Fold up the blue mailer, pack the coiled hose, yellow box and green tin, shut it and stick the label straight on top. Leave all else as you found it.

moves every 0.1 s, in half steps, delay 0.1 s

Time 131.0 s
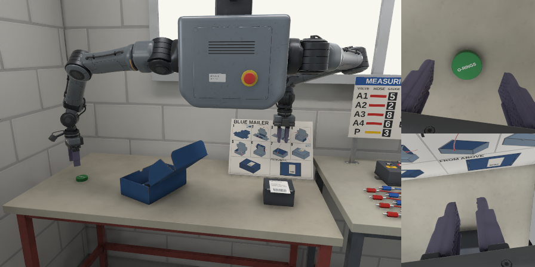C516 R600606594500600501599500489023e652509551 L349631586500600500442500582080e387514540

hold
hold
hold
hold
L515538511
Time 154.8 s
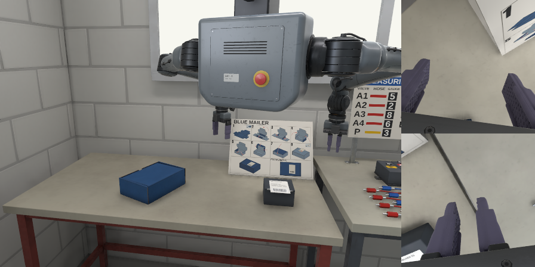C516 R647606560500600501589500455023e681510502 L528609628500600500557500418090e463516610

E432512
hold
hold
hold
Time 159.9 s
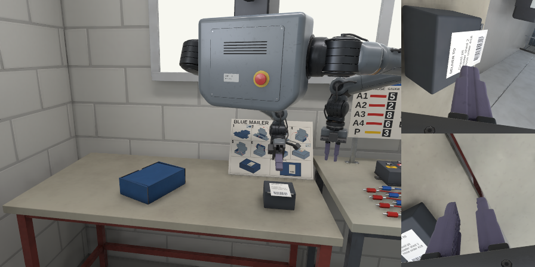C516 R635609538500600500589500455023e684513491 L584622543486557419490418443000e530538603

B500498503
B501492511
B503483523
B506474535
B508467546
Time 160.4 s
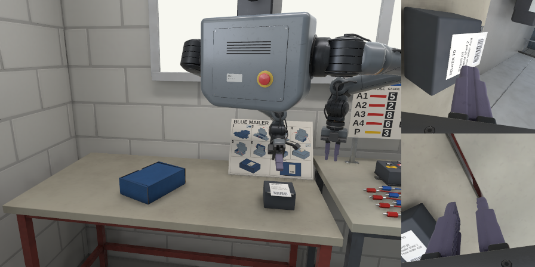C516 R636609540500600500591501458023e687513494 L585622543489557419492418443000e530538601

B510461555
B512455562
B513450568
B514448573
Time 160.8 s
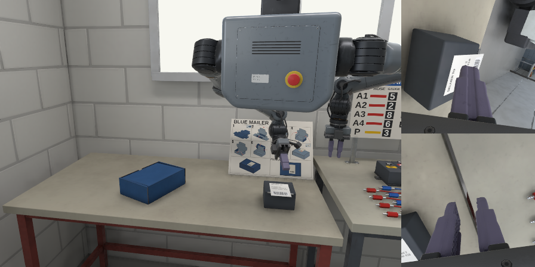C516 R644609551500600500597500474023e702513514 L593622545503557418502418443000e529538593

L500500500 B514447575
B514447575
B514448573
B513451569
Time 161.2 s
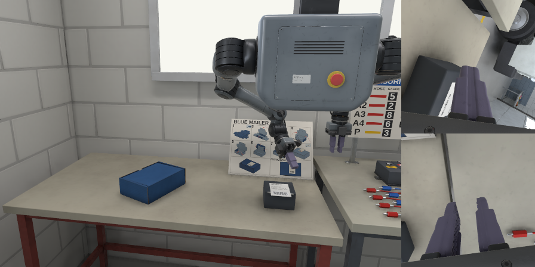C516 R653609567500600500600500497023e717513544 L604622549522557421515418445000e530538581

B512455563
B510460555
B508467546
B506474536
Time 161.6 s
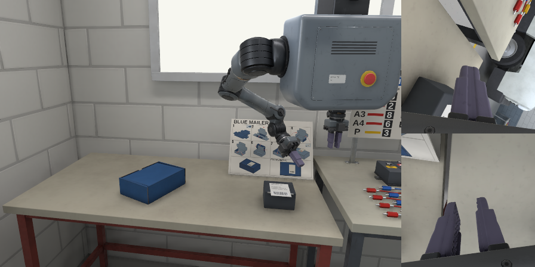C516 R656609581500600500599500515023e724513573 L612622555535557426524418448000e534538572

B504482525
B502491513
hold
hold
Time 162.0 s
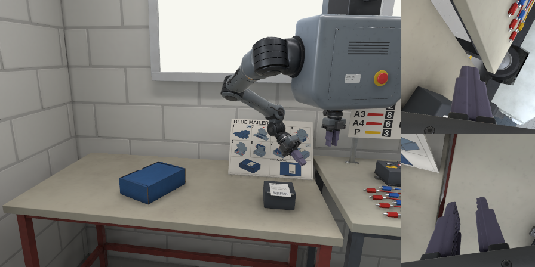C516 R657609589500600500597500525023e725513585 L616622559543557430530418451000e536538569

hold
hold
hold
hold
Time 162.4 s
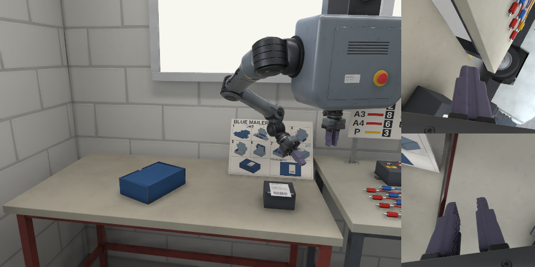C516 R657609589500600500597500524023e725513584 L615622559542557430530418451000e536538569

L485506475508480523510
L469510450518458543508
L462508440523446545500
L466504445524442541510
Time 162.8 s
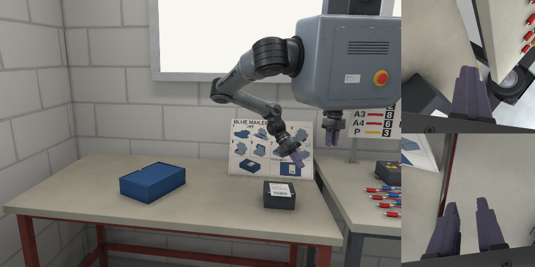C516 R657609589499600500597501524023e725513584 L611623551542572445556431453000e524540564

L469504449522438535500
L466504447523436529504
L463504444524436525500e447514446
L464504446524434518507e457520442
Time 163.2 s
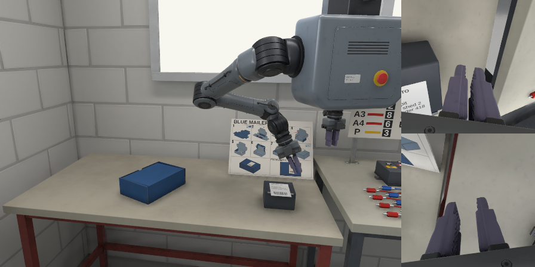C516 R657609589499600500597501524023e725513584 L603624539539590479587457478013e506544550

L467502449526432511500e453536422
L469500450526436505503e449538400
L478500465519456501500e454528405
L485500483511476501500e466516424
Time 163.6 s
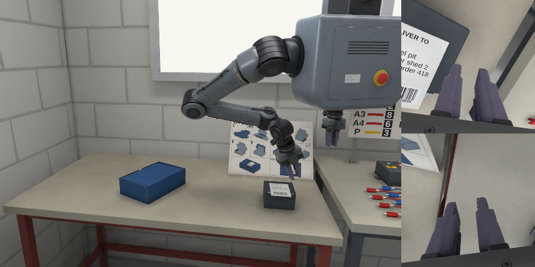C516 R657609589500600500597500524023e725513584 L597624529535593512592463513019e495550533

L494500493508486498500e473508435
L495500491506488498500e477504440
L495500489506488498500e485508446
L494500493508486498500e493514454
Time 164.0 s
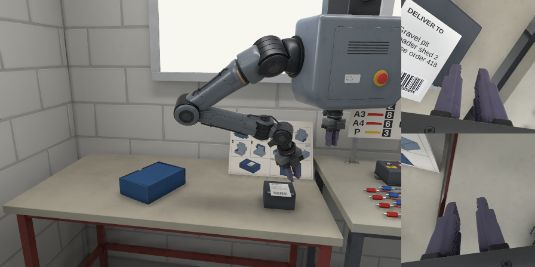C516 R657609589500600500597501524023e725513584 L594624525533592523589462525019e489552518

L495500495508486498500e504524463
L490500494508488498500
L492500494508488498500
L492502492510486497503e528544459
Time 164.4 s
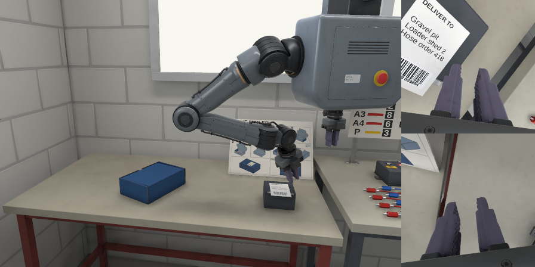C516 R657609589500600500597500524023e725513584 L593624523531590530585459533019e489557510

L487502483515476494500e531550419
L480502472518466491500e531542402
L475500470522460490507
L472500466527454484500e515510400
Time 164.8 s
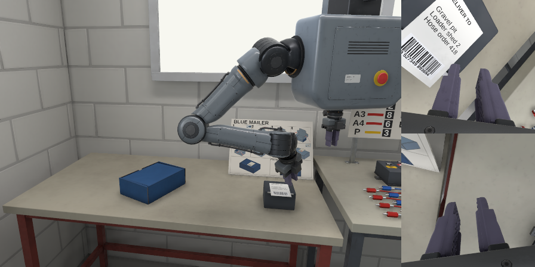C516 R657609588500600500597500525023e725513584 L589624517529585545574451546026e495565495

L469500455532448474503e509488377
L463500444536446467500e510476374
L465500443539448462503e519474384
L469508449540454458500e532480400
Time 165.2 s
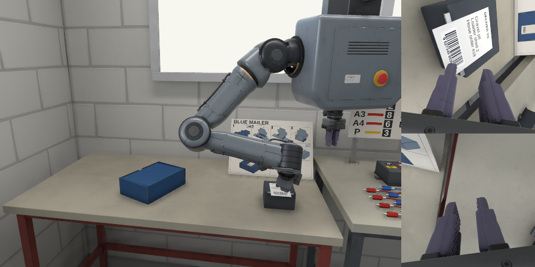C516 R657609588500600500597501525023e725513584 L582624509522569569546430555029e497563471

L472522452538462456500e546492412
L483520468525476470500e540500443
L494508487e519500478
L499502502501498498500
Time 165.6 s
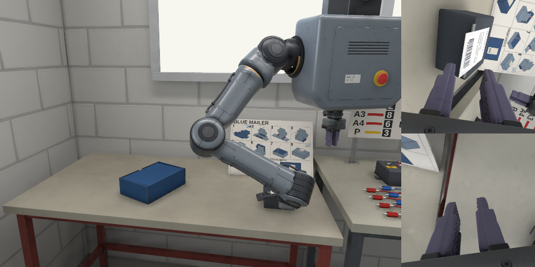C516 R657609588500600500597500524023e725513584 L576627498515543589508410542032e505561452

hold
hold
L506516521500500500496e505502495
L509530547500500500494e512504490
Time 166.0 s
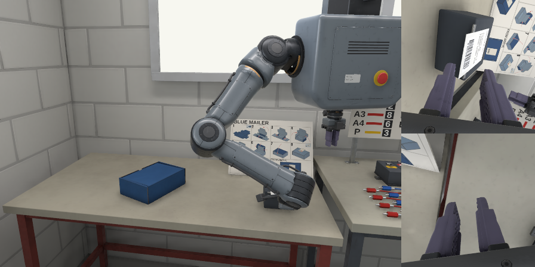C516 R657609588500600500597500524023e725513585 L576628499516542589507409542032e505561452

L510528559e512504492
L510518557e510502493
L506510536e506498490
Le504496491
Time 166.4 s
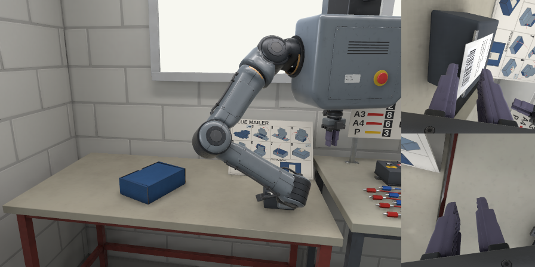C516 R657609589500600500597500524023e725513584 L578633510515542589507409541026e508562450

hold
hold
L501500502500500500474
hold
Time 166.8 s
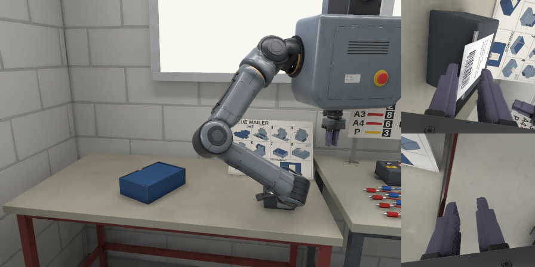C516 R657609589500600500597500524023e725513584 L579634512515542589507409542026e508561449

L500500500
hold
hold
hold
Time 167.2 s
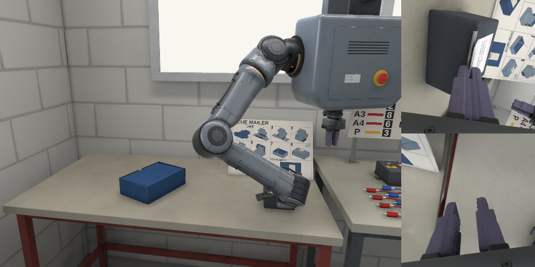C516 R657609589500600500597500524023e725513585 L579633512515542590507409541001e508561449

hold
hold
L498492494
L497476488
L495454476
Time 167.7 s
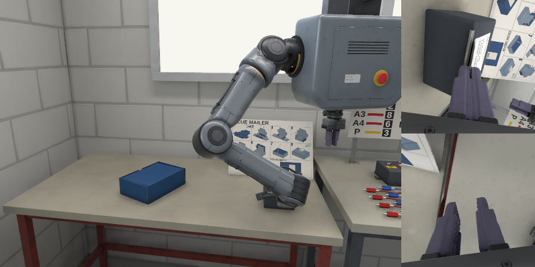C516 R657609589500600500597500524023e725513585 L579632512515541590507409541000e508561449

L495438468e479460477
L495424474e479452471
L491418484
L471438516
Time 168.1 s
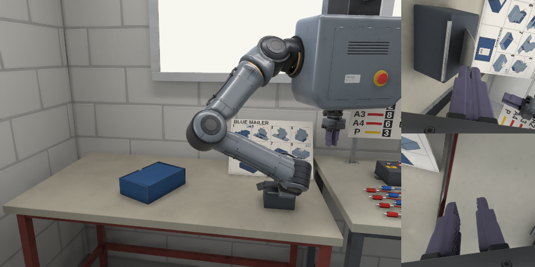C516 R657609589500600500597500525023e725513584 L578619506515543589507410542000e503552444

L451464549
L444476566
L441476564
L443476562
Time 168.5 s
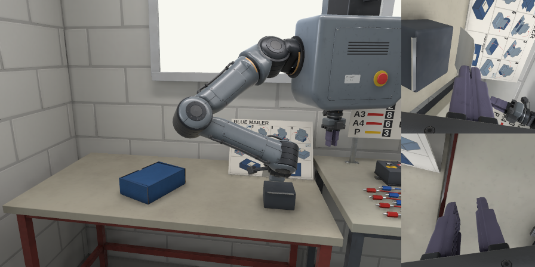C516 R657609589500600500597500524023e725513584 L569609515515543589507410542000e493545450

L446478559
L467486536
hold
hold
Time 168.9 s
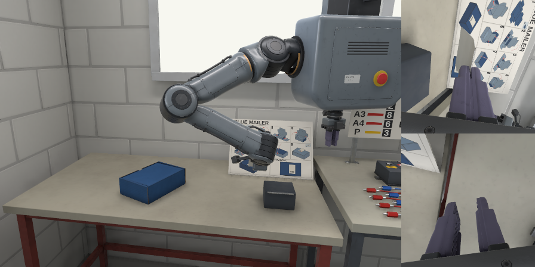C516 R657609589499600500597500524023e725513584 L558604526516542589507409542000e484537458

hold
B500501499
B499506497
B498514493
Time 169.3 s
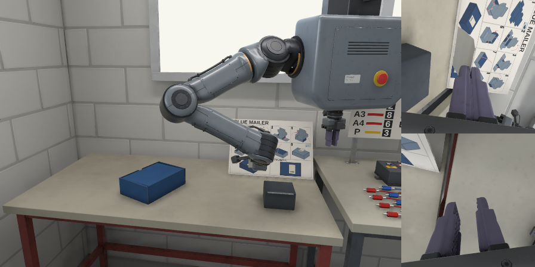C516 R657609589500600500597500524023e725513584 L558604526515542589507409542000e484538458

B496524488
B495533482
B494541478
B493549474
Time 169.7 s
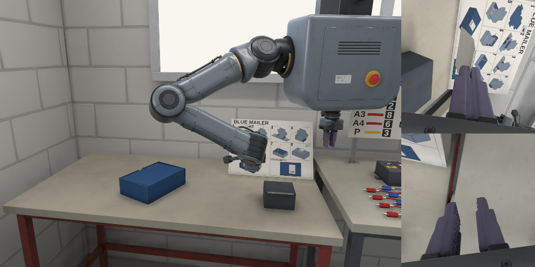C516 R651609584500600500598500521023e719513577 L550605525519542589508409541000e474538459

B492555471
B492560468
B492563466
B491565466
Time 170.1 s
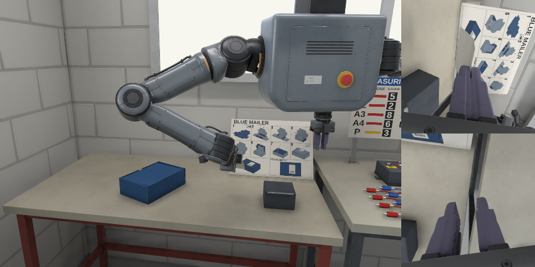C516 R636609573500600500599500512023e703513560 L530605523526542587512409541000e448538465

B491565466
B491564466
B492562467
B492558469
